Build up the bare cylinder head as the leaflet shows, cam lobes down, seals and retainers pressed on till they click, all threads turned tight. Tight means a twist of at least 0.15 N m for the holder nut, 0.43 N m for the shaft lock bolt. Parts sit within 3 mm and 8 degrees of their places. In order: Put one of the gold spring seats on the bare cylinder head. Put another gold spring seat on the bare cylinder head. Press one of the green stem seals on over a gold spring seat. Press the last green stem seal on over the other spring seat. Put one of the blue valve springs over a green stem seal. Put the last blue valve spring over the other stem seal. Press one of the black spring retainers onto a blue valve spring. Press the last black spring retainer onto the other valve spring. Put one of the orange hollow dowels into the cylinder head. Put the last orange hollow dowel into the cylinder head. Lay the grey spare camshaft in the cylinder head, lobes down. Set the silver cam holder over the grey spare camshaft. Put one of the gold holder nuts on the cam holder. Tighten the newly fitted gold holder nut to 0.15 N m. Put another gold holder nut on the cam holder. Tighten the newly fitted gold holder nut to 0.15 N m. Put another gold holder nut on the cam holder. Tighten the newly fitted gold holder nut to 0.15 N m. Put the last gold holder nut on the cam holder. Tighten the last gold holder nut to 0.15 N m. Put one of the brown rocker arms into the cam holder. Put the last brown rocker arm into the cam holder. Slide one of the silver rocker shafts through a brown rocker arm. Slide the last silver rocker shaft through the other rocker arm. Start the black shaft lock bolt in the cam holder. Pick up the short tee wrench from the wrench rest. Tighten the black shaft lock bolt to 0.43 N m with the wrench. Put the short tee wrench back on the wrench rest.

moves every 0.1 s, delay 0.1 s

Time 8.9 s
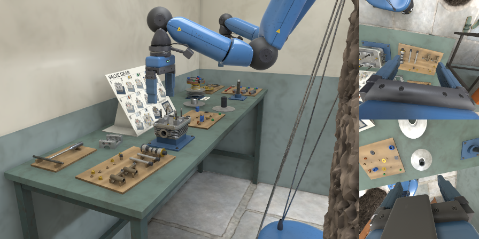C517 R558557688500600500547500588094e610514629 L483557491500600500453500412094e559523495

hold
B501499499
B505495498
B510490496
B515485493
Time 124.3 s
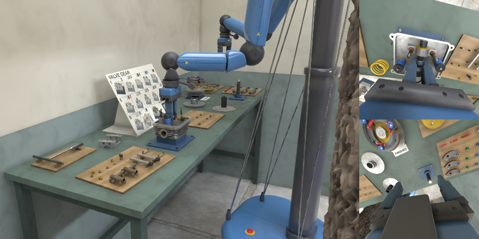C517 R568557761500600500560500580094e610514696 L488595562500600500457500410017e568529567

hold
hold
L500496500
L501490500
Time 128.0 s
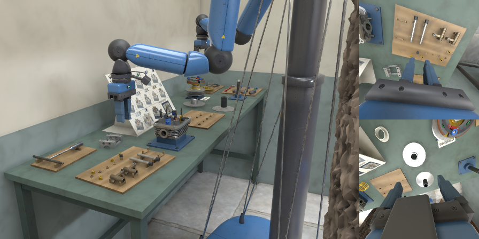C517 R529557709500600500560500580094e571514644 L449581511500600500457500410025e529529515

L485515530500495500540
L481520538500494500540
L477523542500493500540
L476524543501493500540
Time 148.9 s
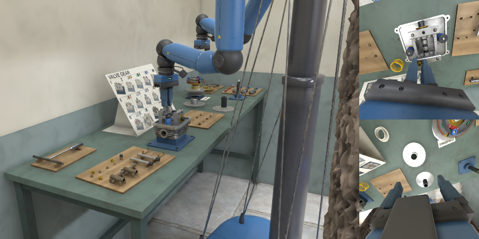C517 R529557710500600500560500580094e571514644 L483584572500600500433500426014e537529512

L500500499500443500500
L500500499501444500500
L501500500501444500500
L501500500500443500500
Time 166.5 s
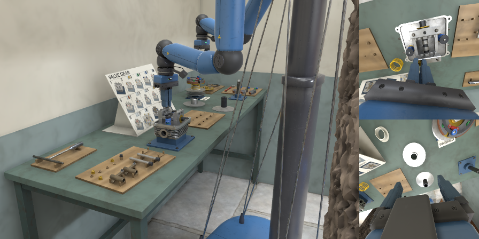C517 R529557710500600500560500580094e571514644 L483584572500600500421500439009e537529512

L501500499500557500500
L501500499500556500500
L501500499500557500500
L501500499500557501500
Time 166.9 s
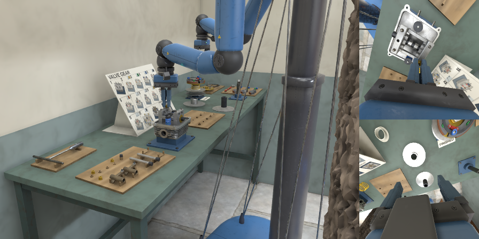C517 R529557710500600500560500580094e571514644 L483584572500600500402500522009e537529512

L501500499500557501500
L501500499500557500500
L500500499500557500500
L500500499500556500500
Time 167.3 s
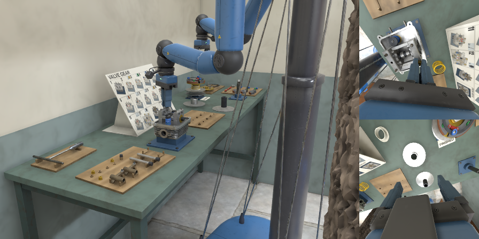C517 R529557710500600500560500580094e571514644 L483584571500600500454500589009e537529512

L500500500500556500500
L500500500500557500500
L500499500500553500500
L500499500500533500500
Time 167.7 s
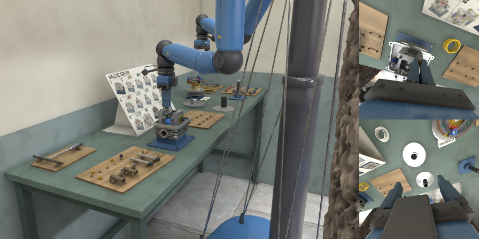C517 R529557710500600500560500580094e571514644 L483584571500600500546500589009e537529512

hold
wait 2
L500499500500500500510
L500499500500500500505
hold
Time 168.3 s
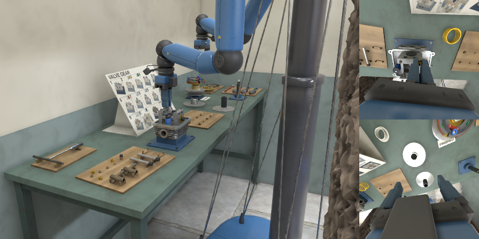C517 R529557710500600500560500580094e571514644 L483584571500600500554500584009e537529512

hold
hold
hold
L500500500500487500500
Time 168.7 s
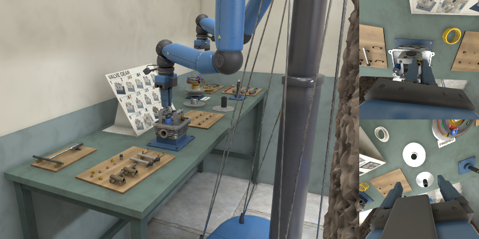C517 R529557710500600500560500580094e571514644 L483584571500600500554500584014e537529512

L500500500500464500500
L501500500500449500500
L501500499500444500500
L500500499500443500500
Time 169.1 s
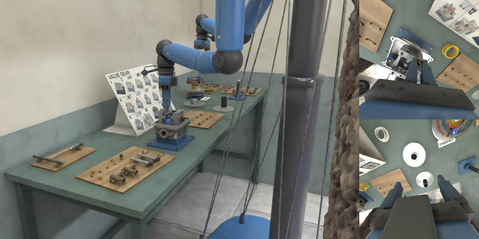C517 R529557710500600500560500580094e571514644 L483584571500600500500500600014e537529512

L500500500500443500500
L500500500500443500500
L500500500500443500500
L500500500500443500500
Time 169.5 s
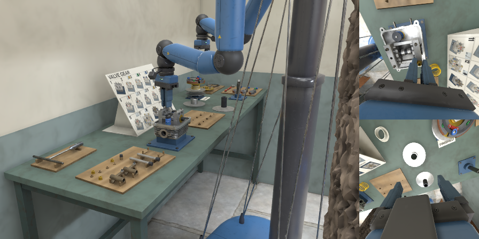C517 R529557710500600500560500580094e571514644 L483584571500600500417500555014e537529512

L500499500500443500500
L500499500500444500500
L500500500500444500500
L500500500500443499500
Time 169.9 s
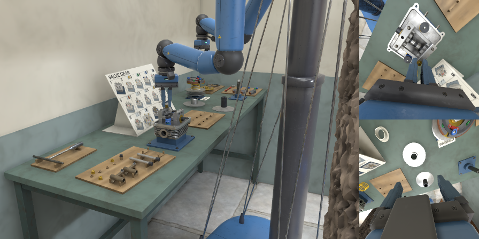C517 R529557710500600500560500580094e571514644 L483584571500600500402500483014e537529512

L500500500500443499500
L500500500500443500500
L501500500500443500500
L501499499500443500500
